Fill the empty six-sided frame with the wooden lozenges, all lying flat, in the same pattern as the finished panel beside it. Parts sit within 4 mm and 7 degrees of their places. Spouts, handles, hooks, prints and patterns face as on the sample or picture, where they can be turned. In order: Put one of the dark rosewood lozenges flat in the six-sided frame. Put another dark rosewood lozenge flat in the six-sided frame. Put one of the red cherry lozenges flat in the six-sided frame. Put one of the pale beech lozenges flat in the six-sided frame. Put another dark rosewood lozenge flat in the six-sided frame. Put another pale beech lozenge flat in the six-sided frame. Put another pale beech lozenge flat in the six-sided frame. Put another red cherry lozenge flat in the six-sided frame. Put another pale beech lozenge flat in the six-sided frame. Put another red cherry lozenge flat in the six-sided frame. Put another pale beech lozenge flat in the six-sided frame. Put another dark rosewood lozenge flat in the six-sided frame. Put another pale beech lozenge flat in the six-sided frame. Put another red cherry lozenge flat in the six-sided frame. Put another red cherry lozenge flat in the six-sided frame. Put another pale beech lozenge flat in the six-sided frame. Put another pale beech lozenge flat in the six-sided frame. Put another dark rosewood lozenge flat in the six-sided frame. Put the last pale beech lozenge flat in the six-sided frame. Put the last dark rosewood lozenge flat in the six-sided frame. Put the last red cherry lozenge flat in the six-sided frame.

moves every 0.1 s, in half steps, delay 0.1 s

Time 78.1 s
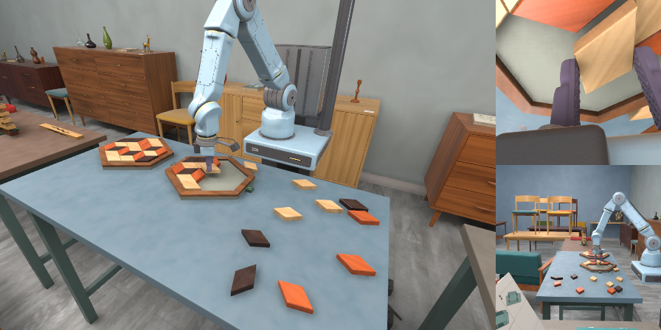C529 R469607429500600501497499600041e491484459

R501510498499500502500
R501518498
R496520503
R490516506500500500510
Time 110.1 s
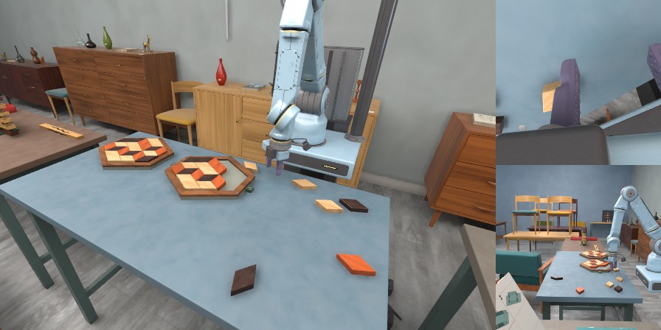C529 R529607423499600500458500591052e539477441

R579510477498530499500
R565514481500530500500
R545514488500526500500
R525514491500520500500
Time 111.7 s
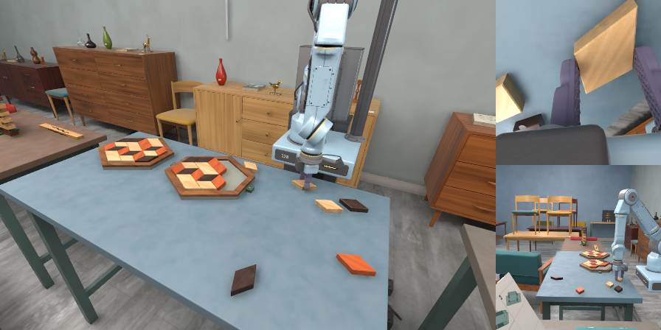C529 R550615417500600500490500600042e552483428

R497478501
R494458503
R474454513
R451464523500502500500
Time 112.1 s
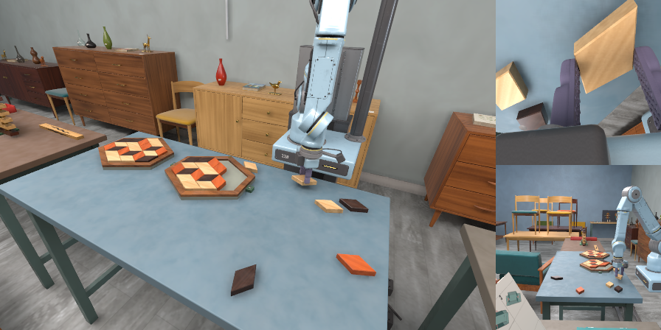C529 R549609418500600500490500599041e554479433

R426478535500504500500
R410488544
R401496548502502501500
R401498548502502501500
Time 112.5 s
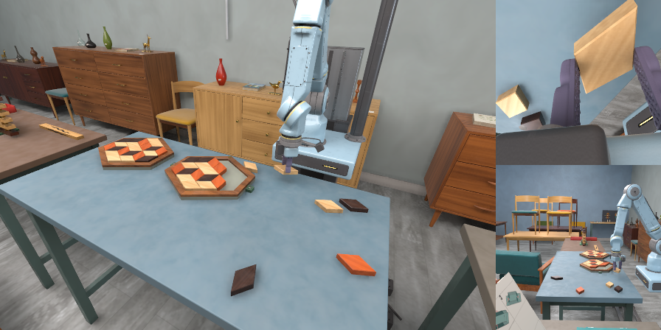C529 R532605426501600500492500600041e544474443

R401500548500502500500e425502546
R400500550500502500500e426504548
R401500548500504500500e434506546
R402500547e440508547
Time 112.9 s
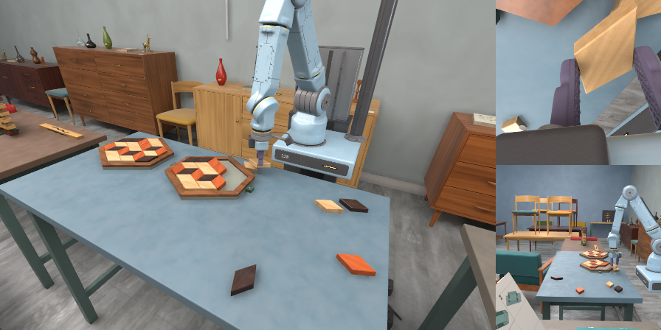C529 R510605437501600500494500600041e528475453

R402502549e443512546
R403504548501502503500e447514544
R417506539501504503500e456516535
R434508533e462516527
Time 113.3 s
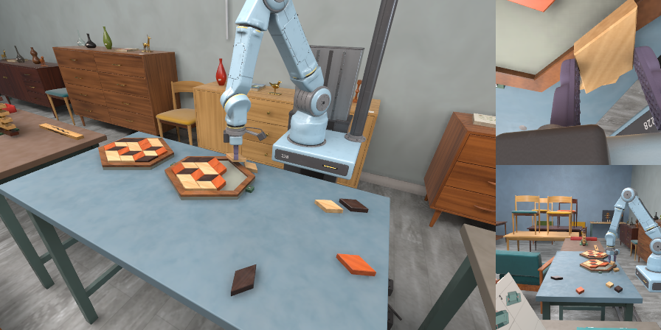C529 R489605447500600500495500600041e514477463

R456508522500502500500e473512517
R473508512e482510508
R488504505e492506502
R496500503e498500499
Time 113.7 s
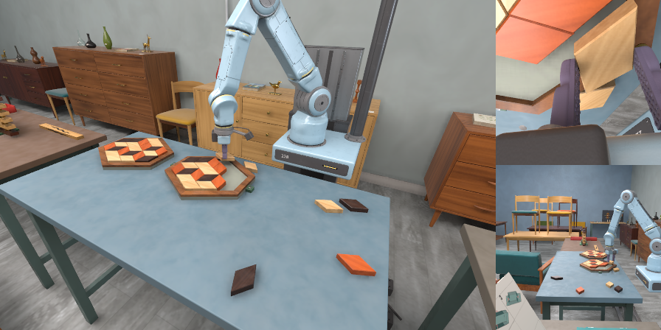C529 R480607451501600500496500600041e508480467

hold
hold
R500508500
R501516498
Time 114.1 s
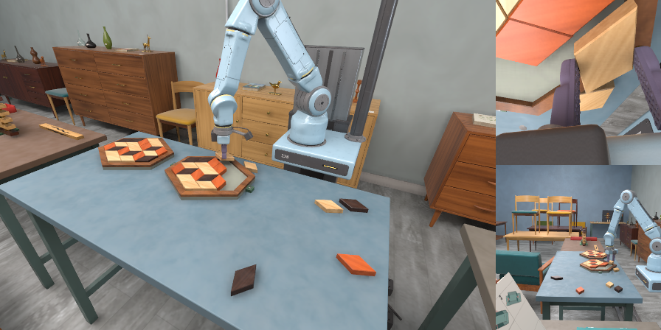C529 R480607452500600500497500600041e508481467

R499516497
R496510498
R496510500
R500512500500500500510
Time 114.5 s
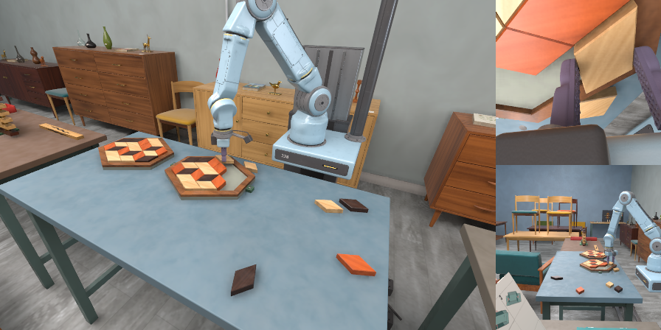C529 R479610451501600500497500600041e505483466

R502508501500500500505
hold
hold
hold
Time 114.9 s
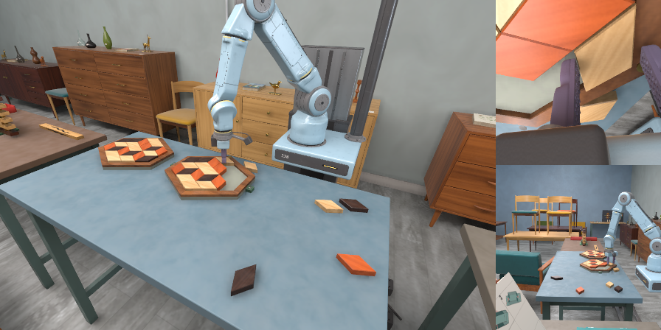C529 R479612451501600500497500600047e504484465

hold
R500490496500506500500
R506482489500514500505
R538484484500524500500
R575490484500532500500
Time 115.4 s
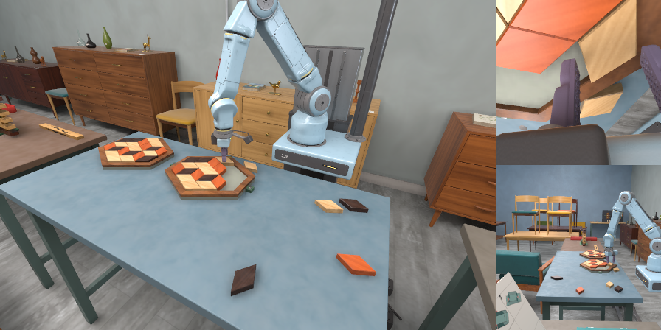C529 R481609450500600500504500600049e506482465

R592498482500534500500
R592508482500536500500
R568514487500530500500
R543514492500522500500
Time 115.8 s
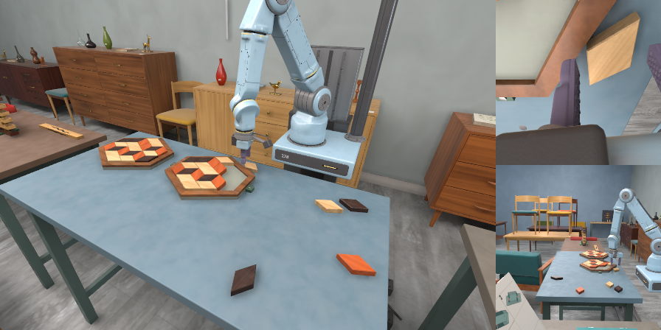C529 R500610446500600500530500595052e516479457

R520510497500512500500
R505504498500504500500
hold
hold
